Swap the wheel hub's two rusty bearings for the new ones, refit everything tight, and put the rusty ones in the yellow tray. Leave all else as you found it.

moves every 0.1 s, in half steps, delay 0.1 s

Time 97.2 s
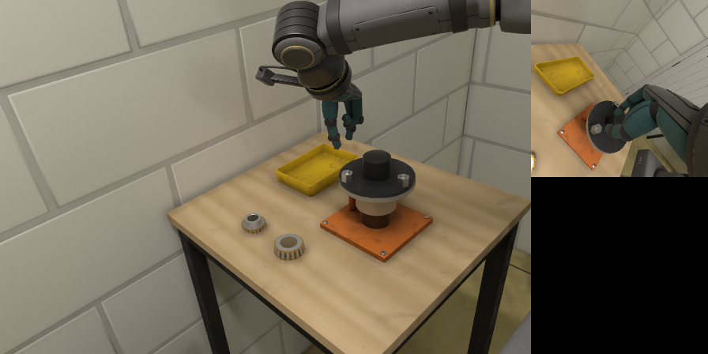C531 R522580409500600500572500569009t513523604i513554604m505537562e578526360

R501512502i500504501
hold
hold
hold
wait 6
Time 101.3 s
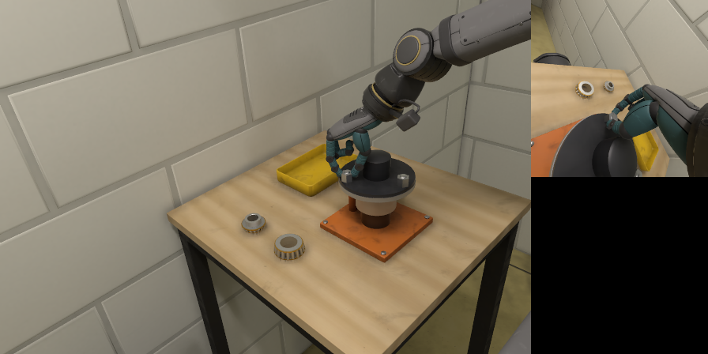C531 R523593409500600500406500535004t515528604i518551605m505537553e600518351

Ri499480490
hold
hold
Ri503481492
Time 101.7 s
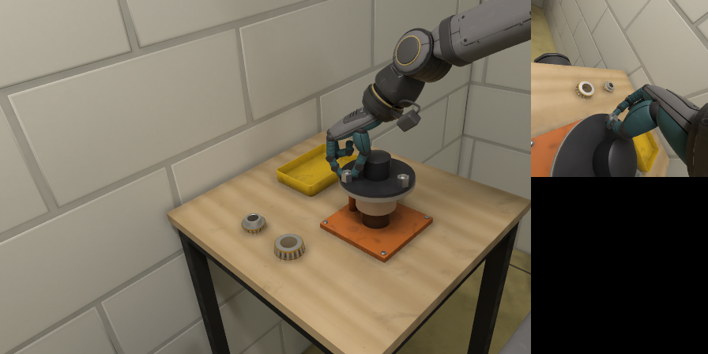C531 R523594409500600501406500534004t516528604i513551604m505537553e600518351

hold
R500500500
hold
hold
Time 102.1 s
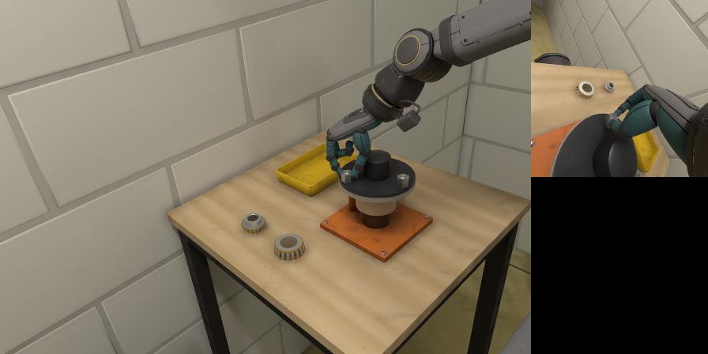C531 R523593409500600501406500534004t517528604i513551604m506537553e600518351

hold
R500500500t501520492
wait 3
Rt500519492i503481492
Rt500509497i501491497
R497502499500506500500t501500500i501500500
R499504498499530498500t500499500i500501500
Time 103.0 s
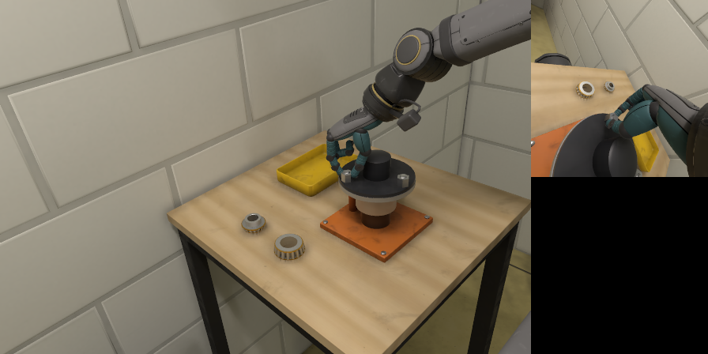C531 R523593409500600500406500534004t516528604i513552605m506537553e600518351

R499504498499556498500t500498500i500501500
R501502497500574500500t500498500i500502500
R500498500501582502500t500497500i500502500
R500498500501588502500
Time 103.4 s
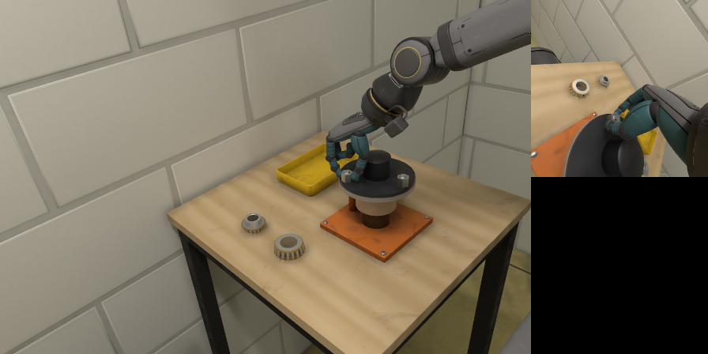C531 R523594408501600500421501561008t516525604i513555605m506537553e601517348

R499498503500592500500i500501500
R499498503503606501500
R501498504503622501500i500500499
R499496503503636501500i500499499
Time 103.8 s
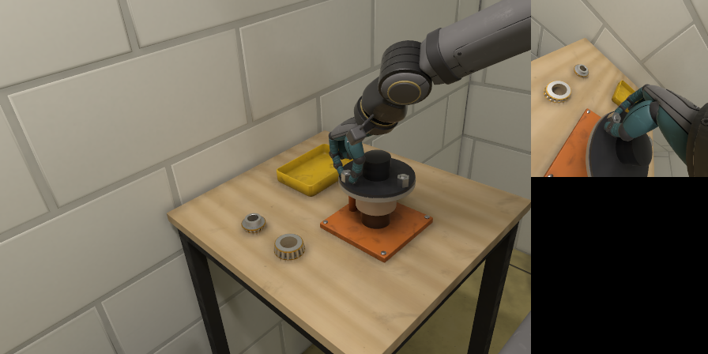C531 R523594408501600499463502593011t516523604i513557605m506537553e597518349

R499498503503644501500
R500500500503646501500t499498500m500499504
R502500499502646499500t497498501i500503501m500499508
R502500499502616499500t497503501i500497501m500500509
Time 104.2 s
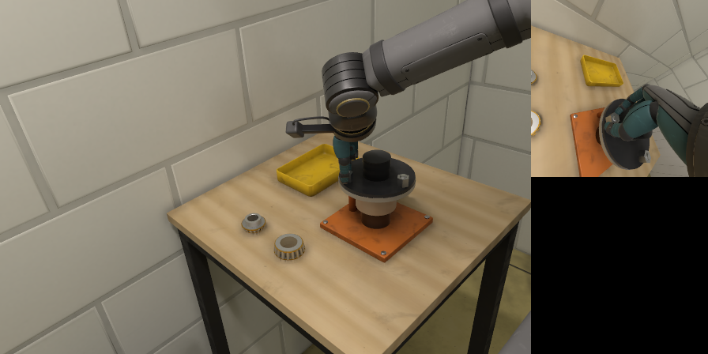C531 R523594408499600499543501590011t516523604i513556604m506537555e582523358

R502500499501570497500i500492501
Rt499505500m500501503
Rt499506500i500501500
R506502501498474501500t500502499i501495498
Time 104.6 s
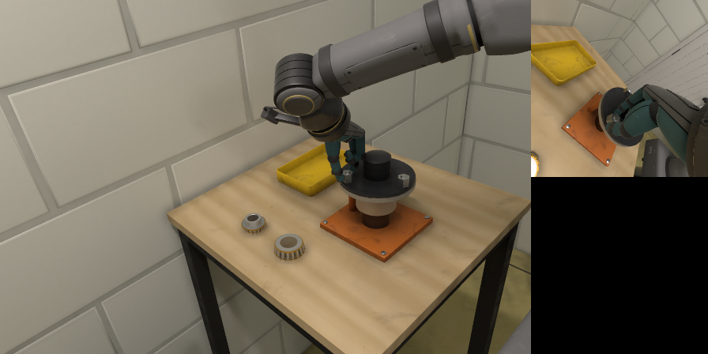C531 R523594408501600500575499566006t513526605i512554606m505536561e575528361

R506502501498428501500t500507498i501490497m500501500
R505502504498384501500t501512496i503483495m500500498
R505502504498362501500t501515495i503481494m500500497
R504500502498354501500t501516494i503483494
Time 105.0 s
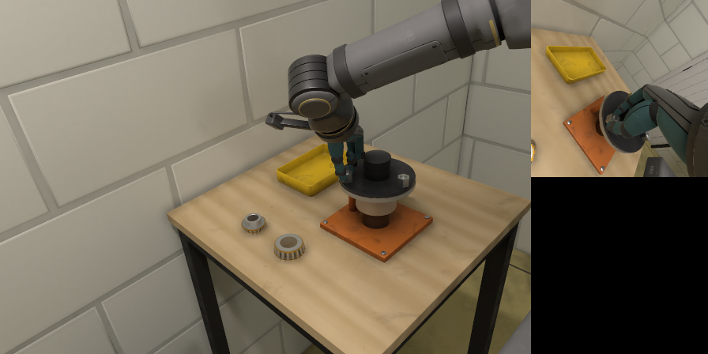C531 R523594408500600500533500594004t513527605i513552605m506536560e586522356

R502500503498354501500m500500497
R501500502500364500500m500500497
R501500502501378502500
R501500502501394502500
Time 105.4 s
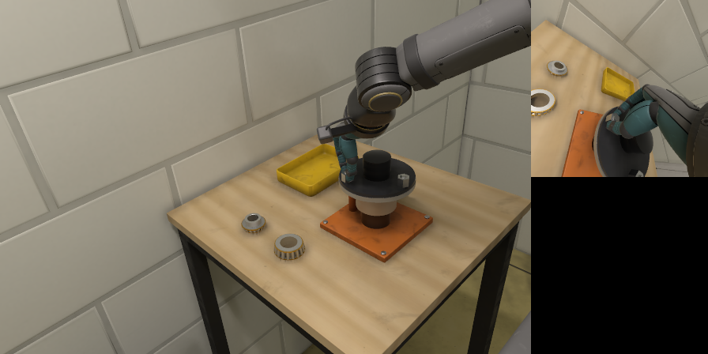C531 R523594408501600499464501593004t514528604i513552605m506536557e599518348

R501500504499406503500m500500497
R501500504501412502500
R501500504501414502500
R499500506501420502500
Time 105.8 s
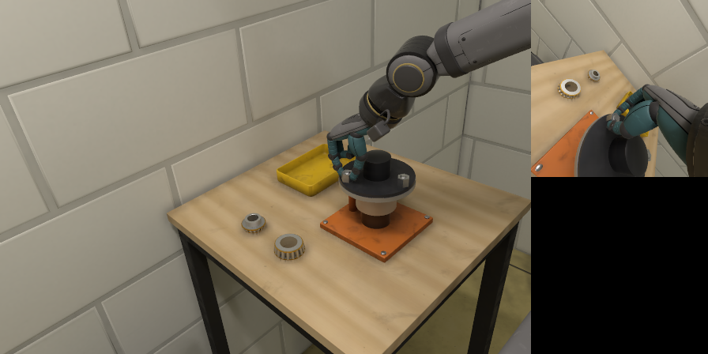C531 R523594408501600500417501556004t514528604i513552605m506536554e601517348

R499500506499446503500m500501499
Rt500510497i501489497
Rt500503499i500498499m500500501
R499500503498508501500t499500500i500501500m500499501
